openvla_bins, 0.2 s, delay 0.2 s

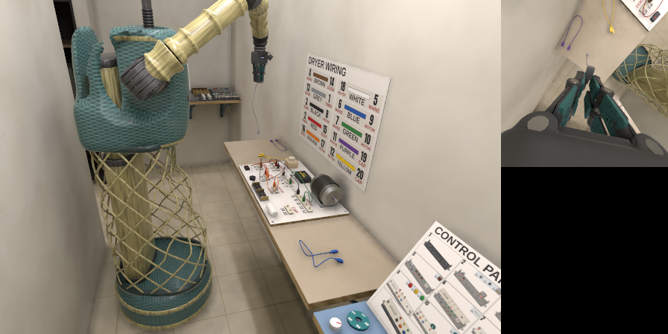R 46 -499 1786, -3 90 44, -82 23 -53, 11. Base. Camera 1589, 3 -89 -45

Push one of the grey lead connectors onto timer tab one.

128 128 128 128 128 128 21 128 128 128
